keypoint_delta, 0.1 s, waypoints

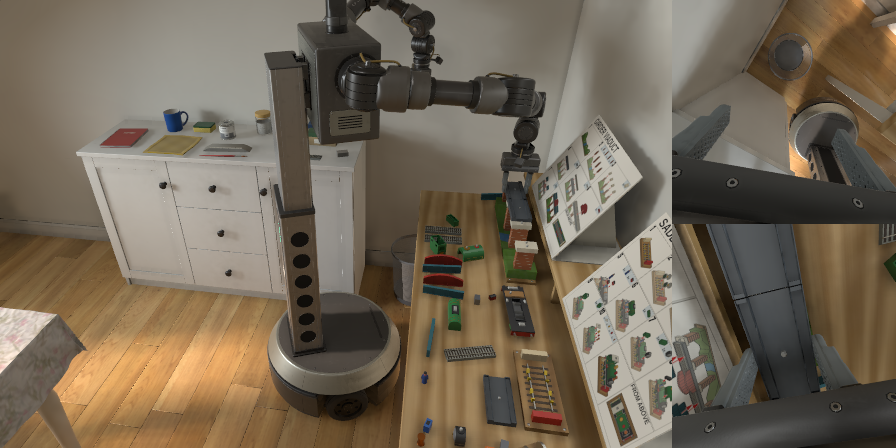R 566 787 1405, 0 100 0, -98 0 18, 58. L 329 656 1986, 0 100 0, 20 0 -98, 110. Base. Camera 1716, -2 54 84, 100 3 0

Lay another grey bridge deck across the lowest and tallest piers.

R500502500510500497491500503 L500500500 B500500500
